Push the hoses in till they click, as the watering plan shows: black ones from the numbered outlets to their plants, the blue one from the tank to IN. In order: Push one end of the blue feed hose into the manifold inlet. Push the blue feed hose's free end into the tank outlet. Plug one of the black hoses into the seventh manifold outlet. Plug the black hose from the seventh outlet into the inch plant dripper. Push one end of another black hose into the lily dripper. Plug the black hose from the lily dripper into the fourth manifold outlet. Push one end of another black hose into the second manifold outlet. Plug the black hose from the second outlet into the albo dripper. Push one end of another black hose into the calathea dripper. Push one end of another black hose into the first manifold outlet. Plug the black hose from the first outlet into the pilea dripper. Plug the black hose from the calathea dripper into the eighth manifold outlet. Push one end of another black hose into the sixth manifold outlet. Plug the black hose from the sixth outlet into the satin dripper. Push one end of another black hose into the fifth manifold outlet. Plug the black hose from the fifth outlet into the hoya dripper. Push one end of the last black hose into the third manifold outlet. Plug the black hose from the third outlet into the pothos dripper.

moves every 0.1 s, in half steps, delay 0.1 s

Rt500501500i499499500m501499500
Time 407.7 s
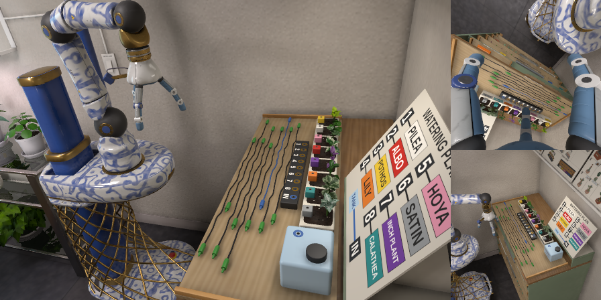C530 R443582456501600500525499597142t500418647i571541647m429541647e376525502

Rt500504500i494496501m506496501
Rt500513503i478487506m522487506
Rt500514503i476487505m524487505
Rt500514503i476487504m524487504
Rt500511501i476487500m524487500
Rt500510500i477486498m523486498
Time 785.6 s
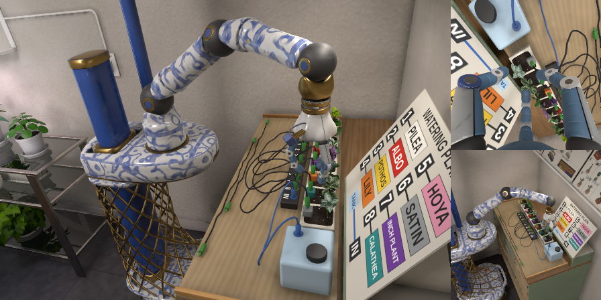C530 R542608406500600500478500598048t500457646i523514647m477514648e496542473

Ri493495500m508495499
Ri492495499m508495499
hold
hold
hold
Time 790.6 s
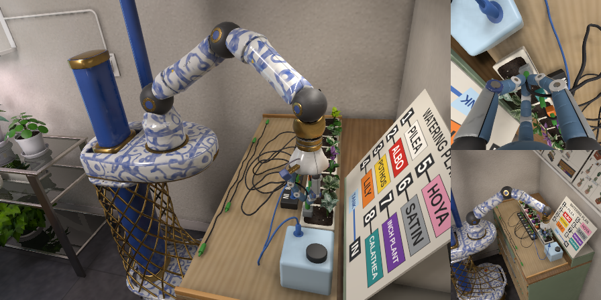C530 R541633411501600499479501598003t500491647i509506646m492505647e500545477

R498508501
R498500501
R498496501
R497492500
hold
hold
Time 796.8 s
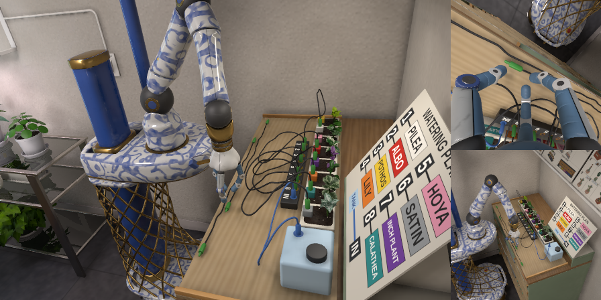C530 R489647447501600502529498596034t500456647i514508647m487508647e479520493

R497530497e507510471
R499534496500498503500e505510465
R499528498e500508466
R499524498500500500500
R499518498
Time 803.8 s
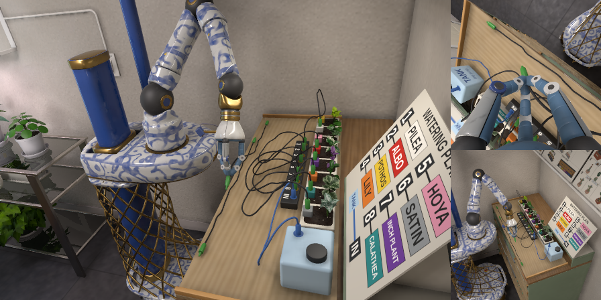C530 R491634451487589457526545586000t500495647i504504648m493503648e479527539

hold
hold
hold
hold
R508478504503498500500
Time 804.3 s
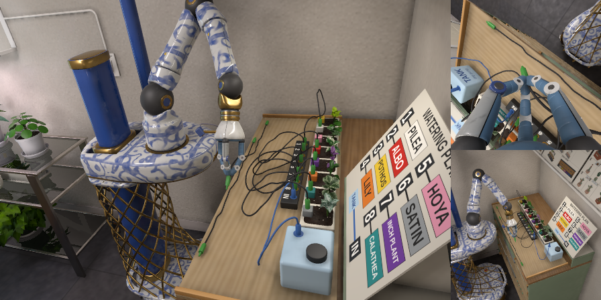C530 R491634451487589457526545586000t500495647i504504648m493503648e479527539

R518456509507496502500
R526438512507494502500e470490520
R536426515510490502500e466490518
R555428522515484503500e470484502
R574440529519478505500
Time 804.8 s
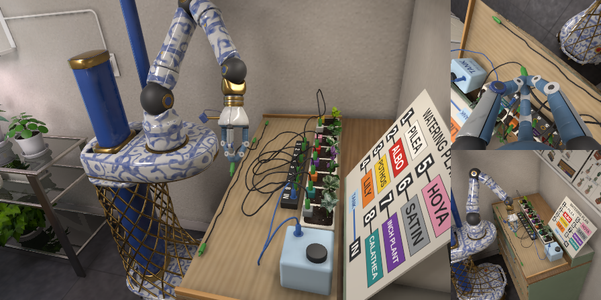C530 R496622453489591461521540589000t500495647i504504648m493503648e472525542

R593466537524474504500
R604490544528470503500e520488449
R610500544530468501500e534496451
R610502544528466500500e541504453
R608514545529466497500e548514457
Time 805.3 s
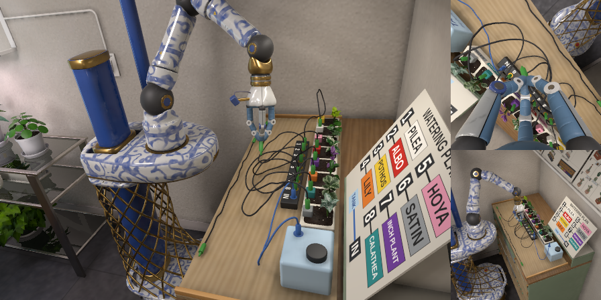C530 R520614464493598480497520598000t500495647i504504648m492503648e474522534

R601530543526470494500e555524462
R582558536520476493500e557532471
R562580531516482494500e557538481
R542582525509490495500t500522486e546538493
R526574522
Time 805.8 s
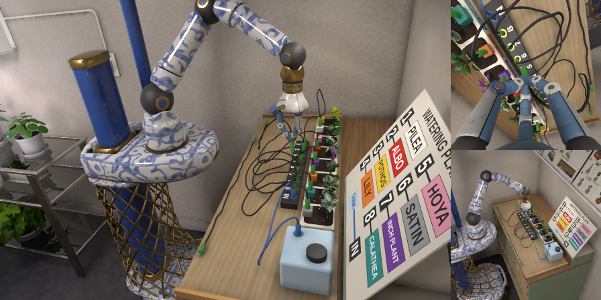C530 R544625475498600498473501596000t500495647i504505648m493503648e489529526

R519558520500498497500
R516540516
R508520509
hold
R501500502502500499500
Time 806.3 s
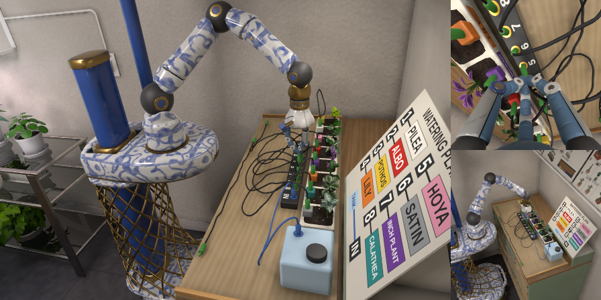C530 R549638479499600499471500596000t500495647i504505648m493503648e496536527

hold
R500500500
hold
hold
hold
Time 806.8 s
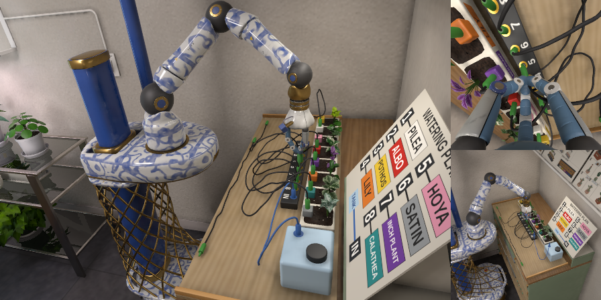C530 R549638480499600500471500596000t500495647i504505648m493503648e496536526

R500500497506500498500
R500500497513500497500
R499500496517500496500
R499502496519500495500
R499502496516500494500
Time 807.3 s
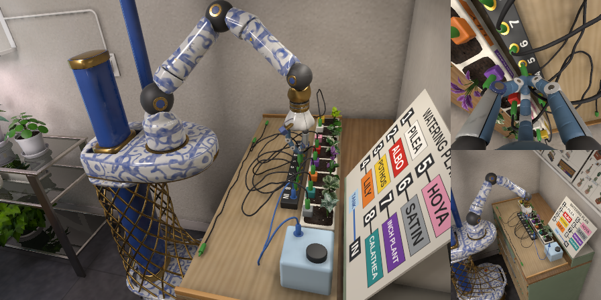C530 R550638480502600508471493595000t500495647i504505648m493503648e496534522

R502500496513500497500e505500481
R502498499509500498500
R500500500
hold
hold
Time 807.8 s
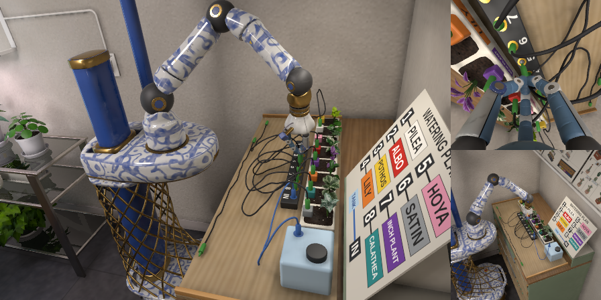C530 R550638479505598518471485594000t500495647i504505648m493503648e497534517

hold
R500504497
R499510496
R499512498
R501510502
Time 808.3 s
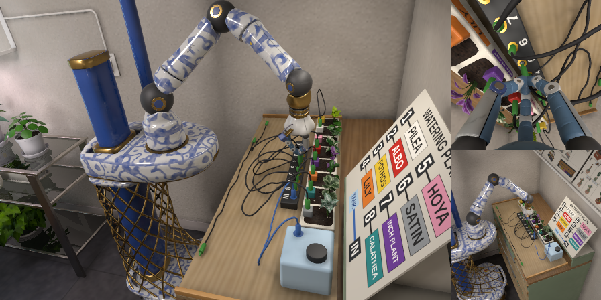C530 R550640479505598518471485594000t500495647i504505648m493503648e497535516

R503508503
R503508503
R501508504
R500508503t500520487i474483478m527485479
R500508500t500516491i479485484m523488484
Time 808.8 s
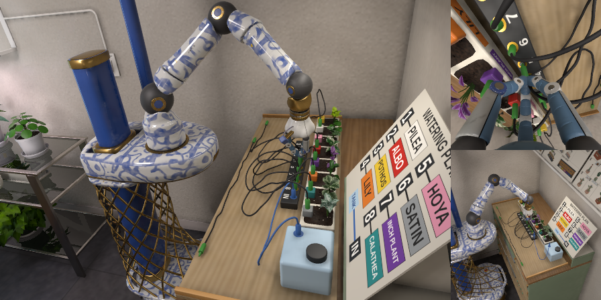C530 R550642479505598518471485594000t500496647i504505648m493503648e498535516

Rt500511494i484488489m518491489
Rt500507496i490491493m512494493
Rt500506497i491492494m511494494
hold
hold
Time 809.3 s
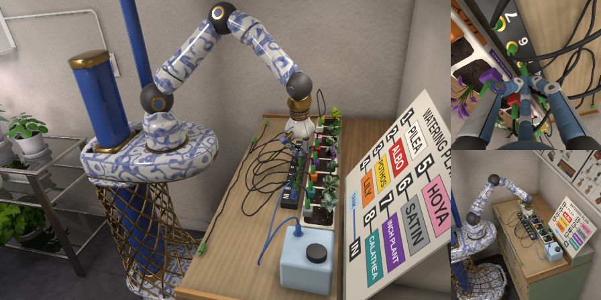C530 R550642480505598518471484594000t500495647i504505648m492503648e498536516

R499506496490500503500
R496506493478500505500
R497506490474500506500
R497508490477500506500e503518544
R498514491485500504500t500507496i490492493m513494493
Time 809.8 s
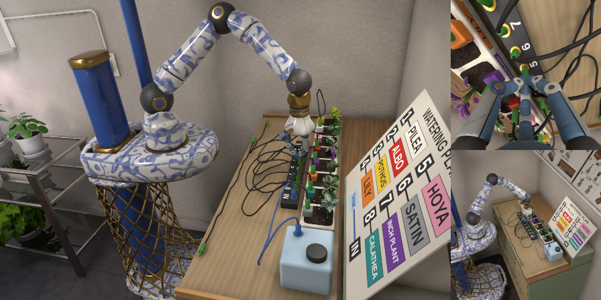C530 R550642478502600504471496596000t500495647i504505648m493503648e498536521

R499520498t500508496i488491492m514493492
R499522498t500507497i491493494m512495494
R499526498
R499526498
R500524500
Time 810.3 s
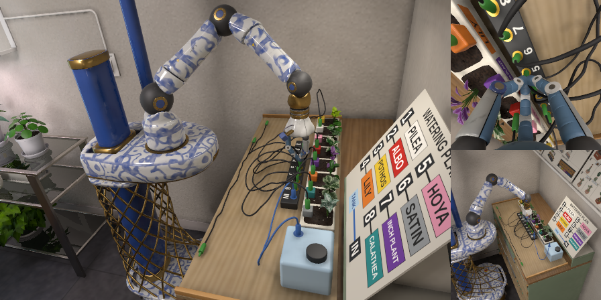C530 R549644477501600500471500596000t500495647i505505648m493503648e499539525

R500526500
hold
hold
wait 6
R503524500
hold
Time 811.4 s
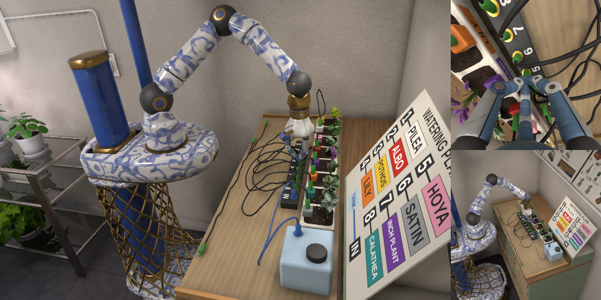C530 R549644477501600500471500596000t500495647i505505648m493503648e499539525

R503524503
R501524504t500506497
R498524504
R497524503
R496524501
R496524498
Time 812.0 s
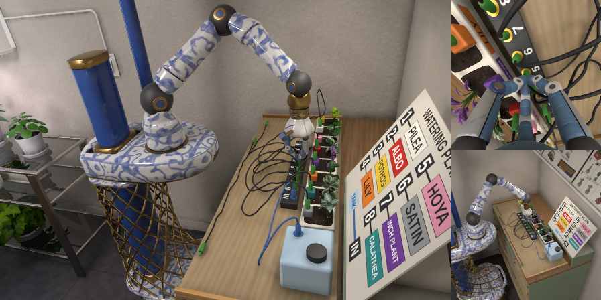C530 R549644477501600500471500596000t500495647i505504648m493503648e499538525

R497524497
R500524497
R502524499
R501524502
hold
hold
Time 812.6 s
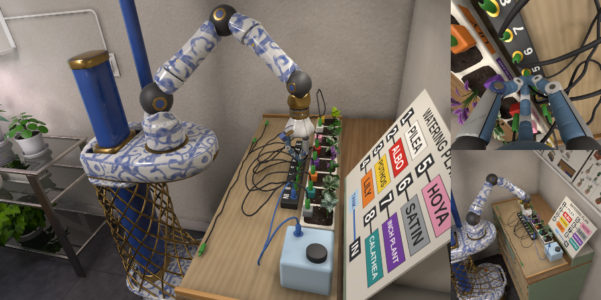C530 R549644477501600500472500596000t500495647i505505648m493503648e499539524

R498512501
R498502501
R500494500
R501488502t500507496i489492493m513494493
R501492502t500508496i488492493
Rt500509495i486491491m515493491
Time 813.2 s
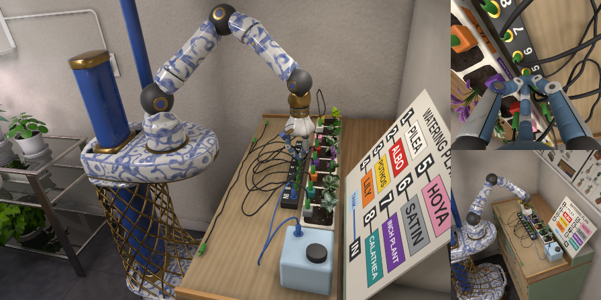C530 R549643477500600500471500596000t500495647i506504648m493503648e498538524

Rt500510495i485490491m516492491
Rt500511494i484490489m517492489
hold
R500498500t500506496i490493492m511495492
R500500500t500495498i501499496m501501496
Rt500488500i509504498m493506498
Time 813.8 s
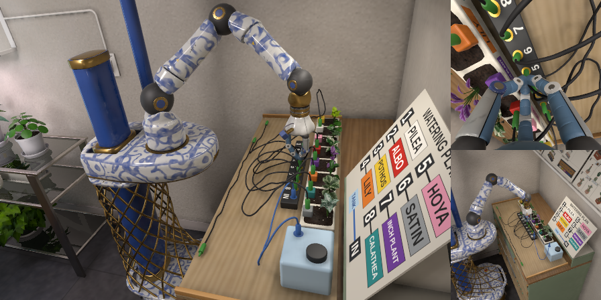C530 R549643477500600500471500596000t500495647i505504648m493503648e498538525

Rt500487501i510505499m492507499
Rt500491501i508505499m492507500
Ri505503500m496503500
R499498498t500499500m498501500
R499478498t500494500i505503500m494503500e494494508
